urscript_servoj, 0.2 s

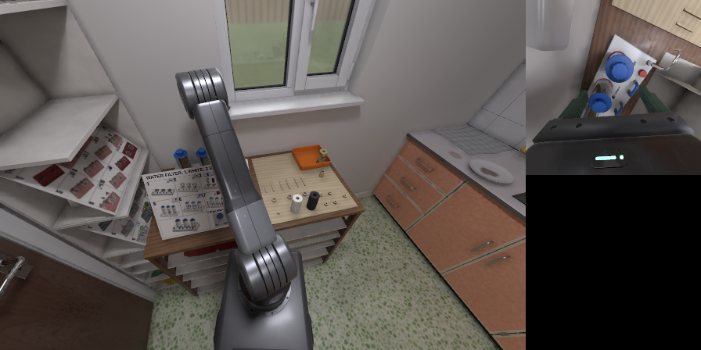R joints -28 55 48 0 76 79, 676 260 243, 0 0 -100, -77 -64 0, 95. Torso joints 535. Base. Camera -87 3 777, 69 2 -72, 2 -100 0
servoj([-0.4972, 0.9650, 0.8445, -0.0025, 1.3289, 1.3758])
rq_move(36)
set_torso([0.535])
set_base([0.000, 0.000, 0.0000])

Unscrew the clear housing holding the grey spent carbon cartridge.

servoj([-0.5578, 1.0020, 0.7835, -0.0027, 1.3549, 1.6021])
